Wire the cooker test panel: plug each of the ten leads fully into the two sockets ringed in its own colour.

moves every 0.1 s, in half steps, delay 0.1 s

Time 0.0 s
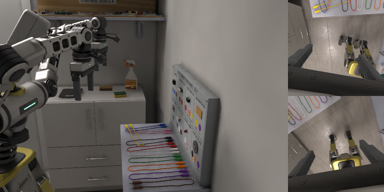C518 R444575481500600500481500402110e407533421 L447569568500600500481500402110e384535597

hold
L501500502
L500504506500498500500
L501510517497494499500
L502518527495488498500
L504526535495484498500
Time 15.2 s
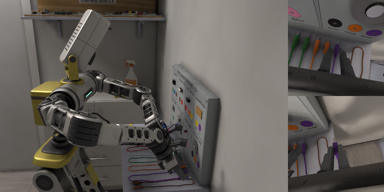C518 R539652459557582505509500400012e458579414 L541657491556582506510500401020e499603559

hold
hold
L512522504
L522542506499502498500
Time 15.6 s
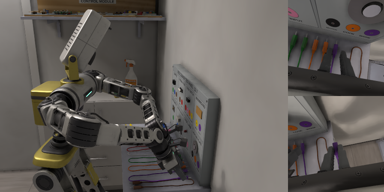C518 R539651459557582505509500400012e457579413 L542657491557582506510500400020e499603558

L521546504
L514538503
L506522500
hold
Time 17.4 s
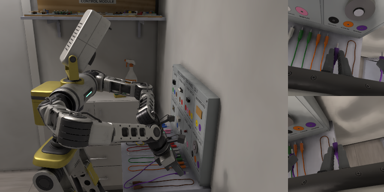C518 R535644459557582512509508401012e452577410 L532644490558582499509493401011e501599562

R497478529528500504500 L503414490478498498500
R514502540531500502500 L521412483476498499500
R530522548533500502500 L538412476473500498500
R540534551533500502500 L547416468472502496500e500470506
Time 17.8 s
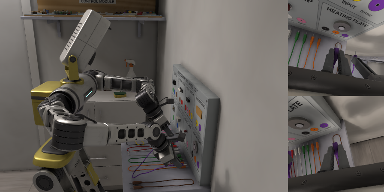C518 R536641466555578530509530405012e449578408 L534625487559580486509476403011e503593566

R539536547529500503500 L545426468475500497500e499474498
R530530537525500503500 L537440474480500498500e498478496
R521518524515500500500 L525460481486500497500e498490496
R508508510506500500500 L511482491493500499500e499496498
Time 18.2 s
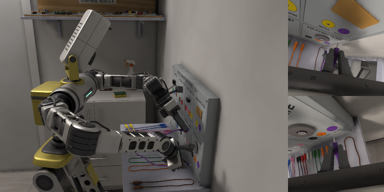C518 R543648475553572545508549413012e457584412 L543610481560575472508459409011e503587566

L502496499
hold
R500500500
hold
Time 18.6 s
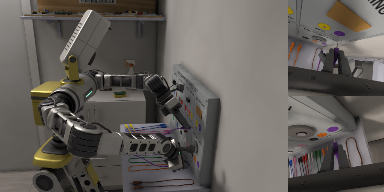C518 R544648475553571546508550414012e458586413 L543609481560574471508458410011e503586566

hold
hold
hold
hold
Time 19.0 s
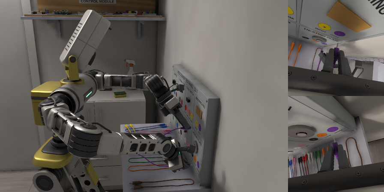C518 R544648475553571546508550414012e458586413 L543609481560574471508458410011e503586566

hold
hold
hold
hold
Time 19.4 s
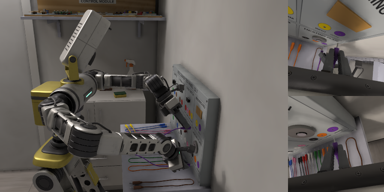C518 R544648475553571546508550414012e458586413 L543609481560574471508458410011e503586566

hold
hold
hold
hold
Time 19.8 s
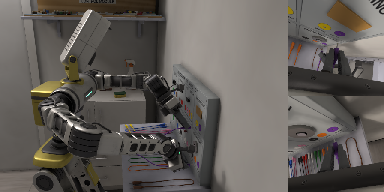C518 R544648475553571546508550414012e458586413 L543609481560574471508458410011e503586566

hold
hold
hold
hold
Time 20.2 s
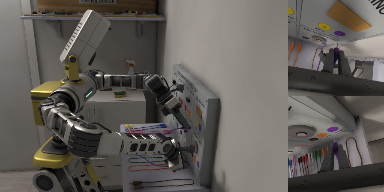C518 R544648475553571546508550414012e458586413 L543609481560574471508458410011e503586566

hold
hold
R513498499 L519500503
R527498498 L535500505
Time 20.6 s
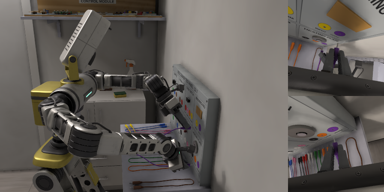C518 R544648475553571546508550414012e458586413 L544609481560574471508458410011e503586566

R530500499 L537500506
R524500501 L528500504
R520498502500502500500 L520498502
R522498502 L523498504
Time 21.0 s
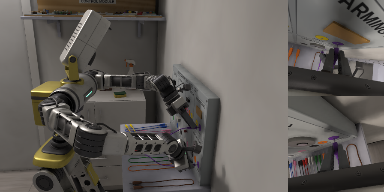C518 R550648475553571546508550414012e461587415 L550609482560574470508458410011e503587566

R524498501 L526498505
R526498500 L526498506
R530498500 L533498506
R535498501 L535498505
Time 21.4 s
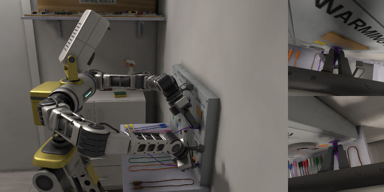C518 R552648476552572546507550414012e463588417 L553609482559575470508458410011e502587565

hold
hold
R521498498 L526498505
R514498497 L518498506
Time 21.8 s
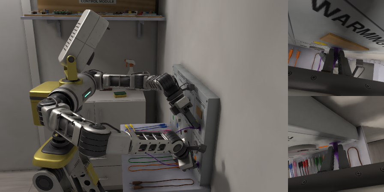C518 R553648476551573546507550414012e465589418 L553609482558576471508459409011e502587564

R506498498 L510500504
R499498498e493492494 L504500505
R499498498e494488496 L504498505
L504498505
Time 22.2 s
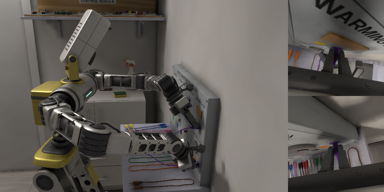C518 R553648476553571546507550414012e464588417 L553609482559575470508458410011e502587565

hold
hold
L500500500500500500500
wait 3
R499498498500500500510 L498500501500500500510
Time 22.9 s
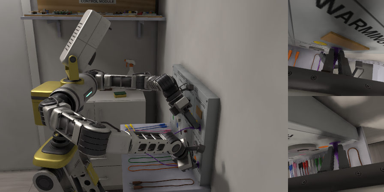C518 R553648476553571546507550414012e463587417 L553609482560575470508458410011e502587565

R498498496500500500509 L498500501500500500509
hold
hold
R498500501 L500500500
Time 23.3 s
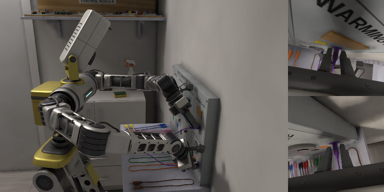C518 R552648475553571546507550414021e463587417 L553609482560574470508458410020e502587566

R484488492 L485486506500498500500
R464474480 L467470514502498499500
R437470474496498506500 L461466516504500498500
R418476473490494513500 L466472516506500500500
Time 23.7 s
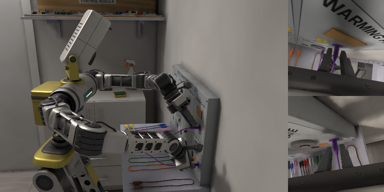C518 R549645473554571546507550414021e459586414 L549606483560574471508458410020e503586567

R405486474486490519500 L481486517512500502500
R397496475481490523500 L493494516514500503500
R392502475480488525500e450480479 L497500514516500502500
R393502477480488525486 L497502514515500500500
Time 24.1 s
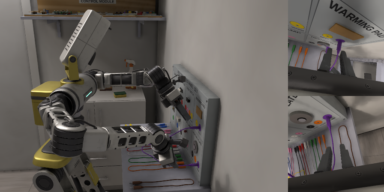C518 R529642467542581541507542409021e447582407 L545602487560577476508465407020e503582568

R393502481476488527500 L491506521516500502500
R393504488474490526500 L480514530519500503500
R420508505475492519500 L462528544520500501500
R453514522476496510500 L446544557520500501500e508510536
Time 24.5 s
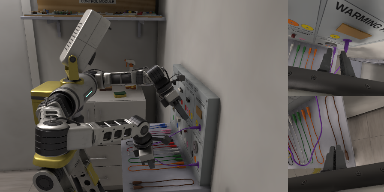C518 R506642463523593529508527404003e437579403 L542603491558580486509477403020e502581567

R480516530476498505500e545472520 L448562558518500501500
R493512531479498502500 L458576552516498502500
R498508522485500500500 L481588534512498504500
R498506512489500500500 L505596517510498503500
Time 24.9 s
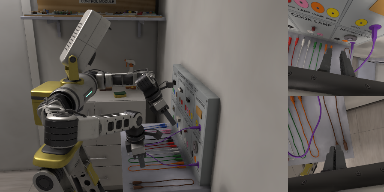C518 R499645469518597513509511401003e445574407 L532616503558581497509490401020e504585575

R499502503494500500500 L518598508507500501500
R500500500494500500500 L526598505506500500500e498540501
R500500500493500499500 L528596504504500500500
R501500502493500499500 L527594502504500500500
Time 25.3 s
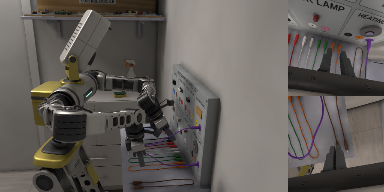C518 R499645470518598506509504400003e449573410 L535637506558582503510497401020e504596576

R500500500496500500500 L522584502504500500500
R500500500496500500500 L518566501504500500500
L511536500
L504512500
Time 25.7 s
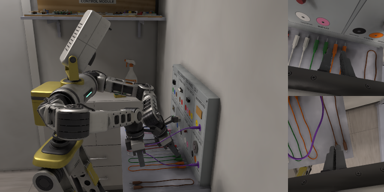C518 R499645470519598502509500400003e451572411 L540656506557582506510500400020e503604575

L500500500
hold
L500500500
L510516503
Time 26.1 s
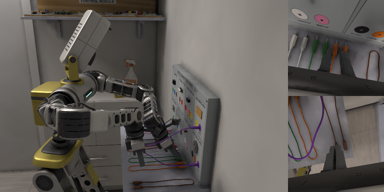C518 R499645471519598501509500400003e451572411 L540657506557582506510500400020e503605575

L519536505e497510499
L519546505
R500500500 L514540503
L507524501
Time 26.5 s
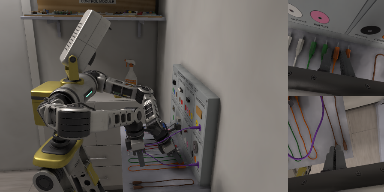C518 R499645470519598501509500400003e451571411 L544665507557582506510500400020e502607574

L502510499
hold
hold
L499502498499500503480
hold
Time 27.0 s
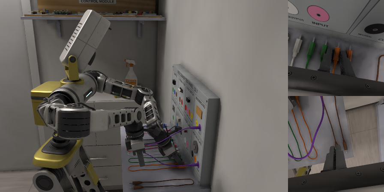C518 R499645471519598501509500400003e451571411 L544667507557582506510500400020e502609574

L500502500500500500500
hold
R502500504 L497494503
R501500513 L487474512
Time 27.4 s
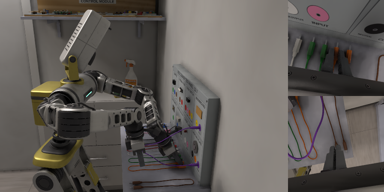C518 R499645471519598501509500400003e451571411 L544667507557582506510500400011e502609574

R500500530 L478458526
R498500557501500497500 L470456553
R502500579 L466458575500500500500e507474579
R509502589500500496500 L464460586e501472588
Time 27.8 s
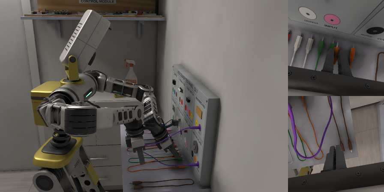C518 R499645477520598502509500400003e457570415 L540659513557582505510500400011e503606582

R525508583501500491500 L467466578e496478580
R559518560503500481500 L478476552
R588526535503500475500e540516540 L489488526
R602530517504500472500e530520531 L497496508
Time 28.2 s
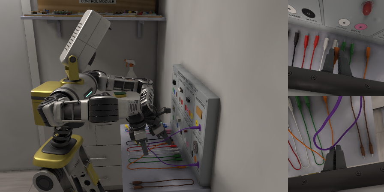C518 R506647494527596502509500400003e471569428 L533652529557582505509499400011e502601598

R606528511503500471500 L499500503
R606528506503500471500
R600526507502500473517
R584522504501502476500
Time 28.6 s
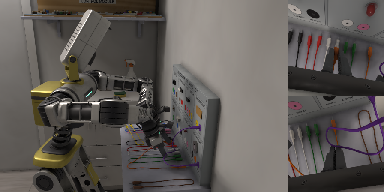C518 R528654498546589504508500400003e477575435 L532652530557582505510500400011e502601599

R559516502501502482500
R530508499501500491500
hold
hold
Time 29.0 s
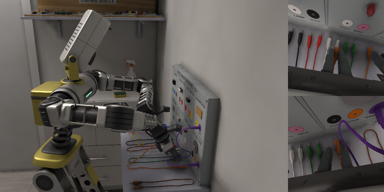C518 R541657499557582504508500400020e480581439 L532652530557582505510500400011e502601599

hold
hold
hold
R510522498
R518542497500498500500
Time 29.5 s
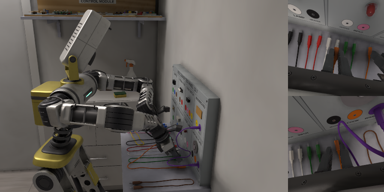C518 R541657499557582504508500400020e480581439 L532652530557582505510500400011e502601599

R519546499
R513538499
R506522500
hold
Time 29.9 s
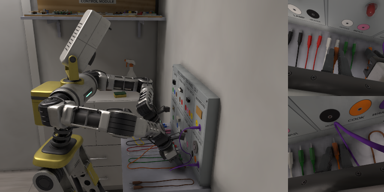C518 R545667498557582505508500400020e482586441 L532652530557582505510500400011e502601599

hold
R500502500500500500480
hold
hold
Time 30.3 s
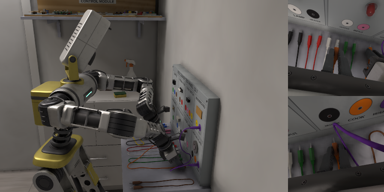C518 R545667498557582505509500400012e482587441 L532652530557582505510500400011e502601599

hold
R498498501
R487476501
R474450500 L500498500
R458428498502500499500e480450473 L496492500498502501500
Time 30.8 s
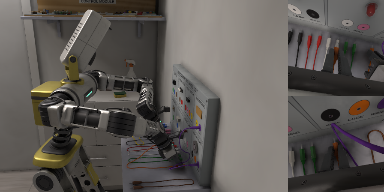C518 R543663498557582505509500400012e481586440 L532652530557582505510500400011e502601599

R445418497504500500500e470442463 L491482499496502500500
R446414494512500502500e460448454 L479454496488500498500
R454418488519500503500 L468428491482500499500
R471436477522500502500 L474410478478500498500
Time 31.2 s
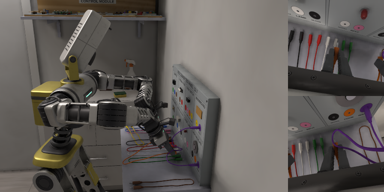C518 R532645497557582510509506401012e475575432 L529644529558582500509493401011e502600601

R488460466524498501500 L486404467478500498500
R499480455525500503500 L497404456478500498500e507462484
R507488454523500504500 L505406455475500497500e506460482
R520492464525500503500 L513414462475500497500
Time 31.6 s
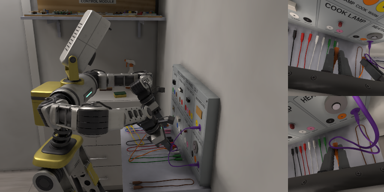C518 R529638489555579525509524403012e463573419 L526624522559580486509476403011e503593601

R534498477525500503500 L521428476473500498500
R546520490520500502500 L537452491478500498500
R552540500515500500500 L548472502484500498500
R543554504e528526516 L552488505
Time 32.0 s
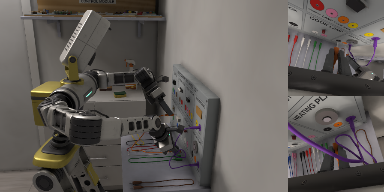C518 R537640485554575538508540409012e458578414 L532610517560575472508460409011e503589601

R529552503502500499500e527518519 L545498503
R515532500 L525502503
R504512500
hold
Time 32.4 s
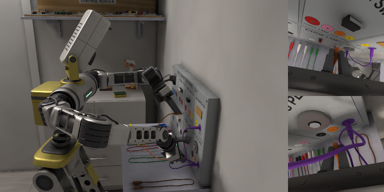C518 R543648486554574540509542410012e464582418 L540609518560574471508458410011e502589603

hold
L500500500
hold
hold
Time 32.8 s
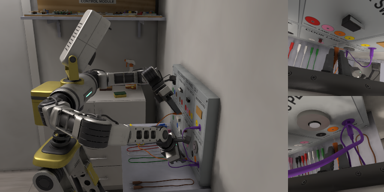C518 R543648486554574540508542410012e464582418 L540609518560574471508458410011e502589603

hold
hold
R516500498 L519500503
R530502499 L535500505
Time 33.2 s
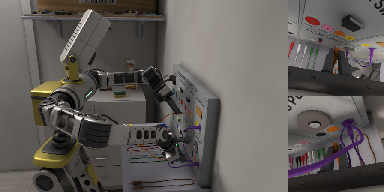C518 R543648486554574540508542410012e464582418 L540609518560574471508458410011e502589603

R530502500 L536500505
R525500503 L527500502
R522498502 L520500502
R522500502 L521500504
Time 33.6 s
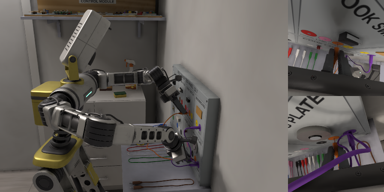C518 R549649486554574540509542410012e467583421 L547609519560575471508458410011e502590603

R524500501 L528500504
R526500500 L528500506
R530500500 L535500505
R532500500 L542500507498496496500
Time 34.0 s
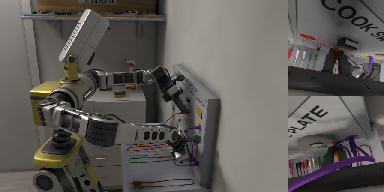C518 R552649486553575540508542410012e469584423 L549609519558576470508458409011e502590602

hold
hold
R523498499 L526500506
R515498500 L519500505
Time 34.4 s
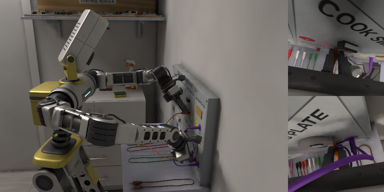C518 R552649486552576540508542410012e470585424 L549609519558576470508458409011e502590602

R507500497 L510500504
R501500497 L505500502e500496504
R501498497 L503500503e500494504
R501498497
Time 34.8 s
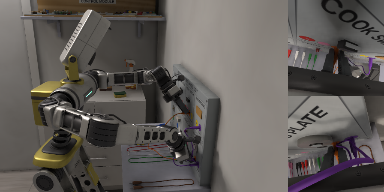C518 R552649487553575540509542410012e469584422 L549609519559575470508458410011e502590603

hold
hold
L500500500500500500500
hold
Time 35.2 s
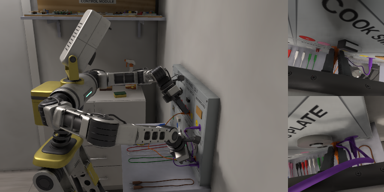C518 R552649487554574540509542410012e469584422 L549609519559575470508457410011e502590603

hold
hold
R501498497500500500510 L500500500500500500510
R501498497500500500509 L500500500500500500509
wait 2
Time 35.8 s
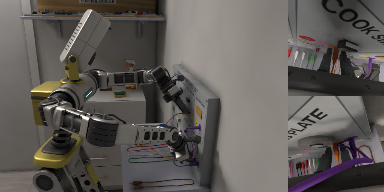C518 R552648486553574540509542410021e469584422 L549609519559575470508457410020e502590603

R492496497 L493494503
R473480487 L474478511502498499500
R449468480499500503500 L449466512
R424470479495498509500 L423468508504502505500
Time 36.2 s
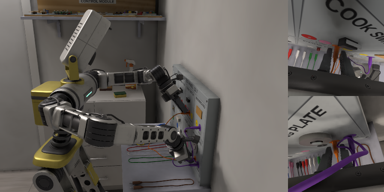C518 R549647485554574540508542410021e466583420 L547607520560575471508458410020e502589603

R409480483489494515500 L405480500509504511500
R400492487485492521500 L398492494511504515500e503472481
R396498489485492526500 L394498489513506516500e505470474
R395500491483490527500 L392500490514506518500e501454471
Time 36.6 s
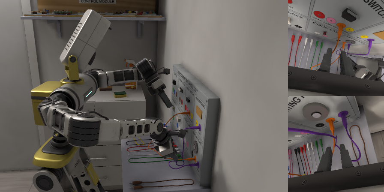C518 R531642481545582536508537407021e456578413 L528602520554580473509463408020e502584602

R395500491483490527500 L393504488514506518500e498444468
R394496489480494525500 L397514486517508519500e496444463
R398488488479498524500e476472495 L404532481519510520500e495448457
R408478486477504518500 L422556474522514521500e500474448
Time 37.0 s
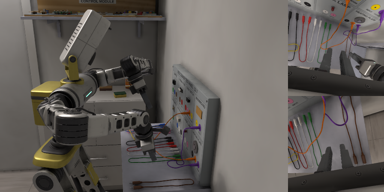C518 R508641479527593527507526404021e449574409 L505603518542588480508474404020e502573596

R423470486477510512500 L441576468522518521500e507512439
R441466487477516507500 L460588467522518521500e511534442
R454466488478516505500 L476586469520518518500e508540445
R467470492483514501500 L483572475516516513500
